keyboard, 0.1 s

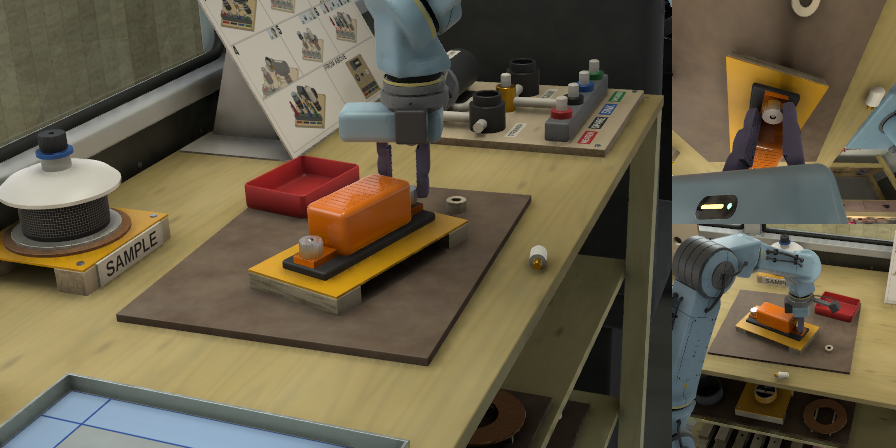R 62 402 1083, 0 100 0, 98 0 -18, 27. Camera 1331, -2 38 93, 100 6 0

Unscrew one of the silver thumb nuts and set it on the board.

> s2 e9 z11
